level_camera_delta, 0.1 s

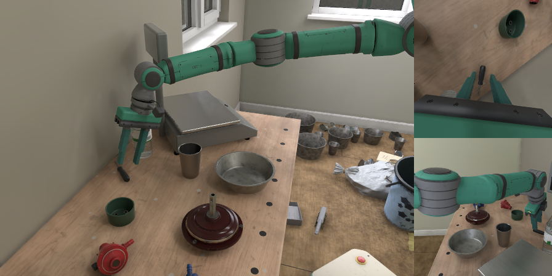R -243 570 850, -29 94 -19, -79 -34 -51, 42. Camera 637, 0 50 87, 100 -1 0

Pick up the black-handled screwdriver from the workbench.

R500500500
